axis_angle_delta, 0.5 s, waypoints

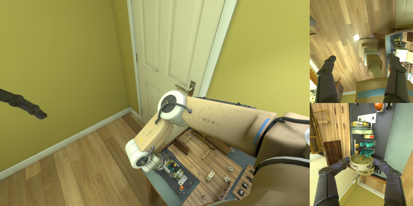R 317 -245 68, 10 -47 -88, -17 86 -48, 52, tips 0 -34 146, 0 34 146. L 401 161 530, 0 0 -100, 0 -100 0, 126, tips 0 75 146, 0 -74 147. Base. Head -30 40. Camera 90 -42 738, 66 -38 -65, -50 -87 0

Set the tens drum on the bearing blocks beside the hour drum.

right position: 0.0 -0.1 -1.3; rotation: 0.43 -0.90 -0.01 0.1; gripper: 3.7; thumb: 0.0 1.4 -0.3; index: 0.0 -2.1 -0.5
left position: 0.0 0.0 0.0
base: 0.0 0.0 0.0
head: 0.1 0.0
